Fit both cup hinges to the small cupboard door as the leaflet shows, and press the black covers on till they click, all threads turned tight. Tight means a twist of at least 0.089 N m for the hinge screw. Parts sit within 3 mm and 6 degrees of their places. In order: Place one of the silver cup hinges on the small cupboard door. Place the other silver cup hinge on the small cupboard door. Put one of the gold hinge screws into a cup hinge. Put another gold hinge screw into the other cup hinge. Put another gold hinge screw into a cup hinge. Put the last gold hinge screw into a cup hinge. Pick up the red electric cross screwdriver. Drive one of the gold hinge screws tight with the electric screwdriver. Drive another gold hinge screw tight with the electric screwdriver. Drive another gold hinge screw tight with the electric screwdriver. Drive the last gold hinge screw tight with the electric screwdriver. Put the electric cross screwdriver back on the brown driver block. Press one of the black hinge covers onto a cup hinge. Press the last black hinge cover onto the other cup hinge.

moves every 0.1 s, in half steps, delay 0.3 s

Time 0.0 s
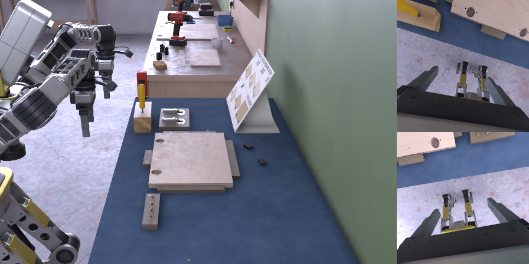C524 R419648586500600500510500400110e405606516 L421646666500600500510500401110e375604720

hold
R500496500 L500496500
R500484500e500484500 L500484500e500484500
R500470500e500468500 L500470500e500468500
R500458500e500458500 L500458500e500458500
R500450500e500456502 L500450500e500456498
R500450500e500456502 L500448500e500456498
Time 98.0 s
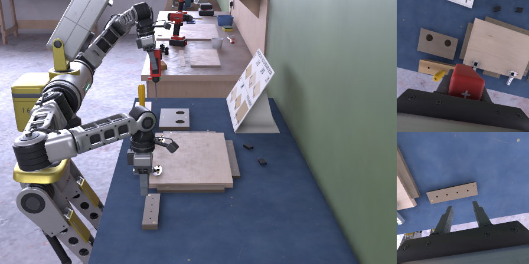C524 R467678542500600500505499400045e403632509 L463630696522598501507500400042e420602755

R500534498e500540500 L498530500e500536498
R500520500e502532500 L500518500e502526496
R500506500
hold
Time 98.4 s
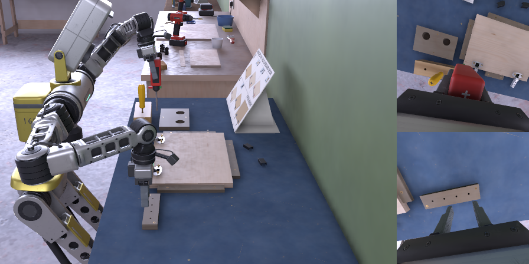C524 R467687542500600500505500400045e403641509 L463640696522598501507500400042e420612755

hold
hold
hold
L502502476
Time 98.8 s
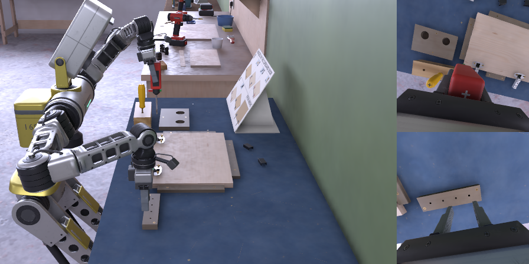C524 R467689542500600500505500400045e403645509 L463642696522598501507500400042e420615755

L504504449
L507506421
L509506403
L511508393500502500500e556456425
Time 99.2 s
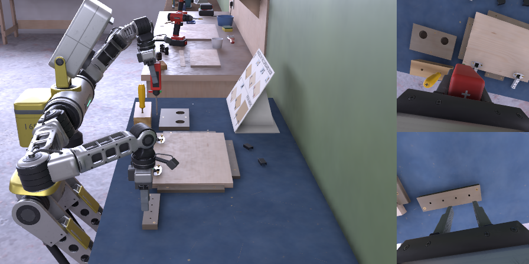C524 R467690542500600499505499400045e403645509 L463643693522598501507500400042e421614754

L512508388e553460417
L512508388500502498500e550466411
L510508389e546472406
L510508389498502498500e539478402
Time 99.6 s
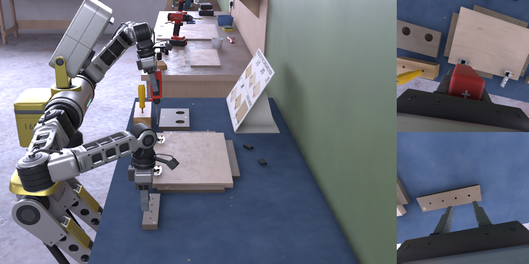C524 R467690542500600499505499400045e403645509 L465645669521598502506500400042e435604736

L512508388498502500500e533484401
L512508388500502500500e529490395
L512508388e523494394
L512508388498502498500e515500394
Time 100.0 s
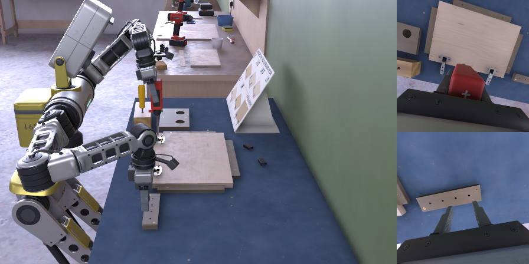C524 R467690542500600499505499400045e403645509 L467647647522598501505500400042e442600720

L512508390e509506395
L512508390e502512391
L511508395500504500500e497516394
L508506415e492518412
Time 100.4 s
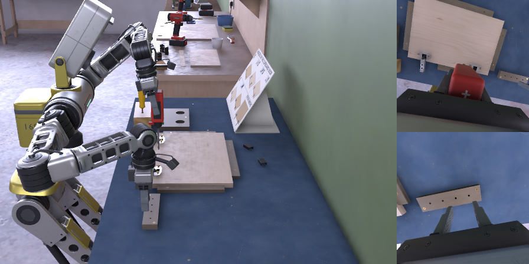C524 R467690542500600499505499400045e403645509 L470649623522598501504500400042e447599697

L509504439e489514439
L505500469e493508468
hold
hold
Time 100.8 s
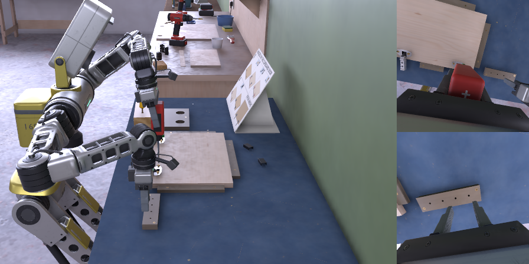C524 R467690542500600499505499400045e403645509 L472651603521598501503501400042e447602675

hold
hold
hold
hold
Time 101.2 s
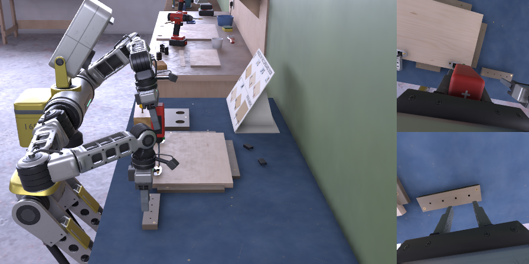C524 R467690542500600500505500400045e403645509 L472651600522598501502500400042e446603671

L496508502
L495520507
L495522507
L494516505
L494512503
L498510500
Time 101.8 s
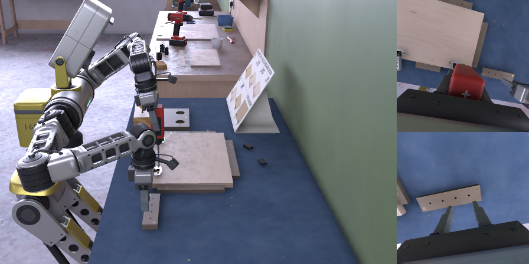C524 R467690542500600500505500400045e403645509 L472654601522598501502500400042e447604672

L500508500
L500508500
hold
hold
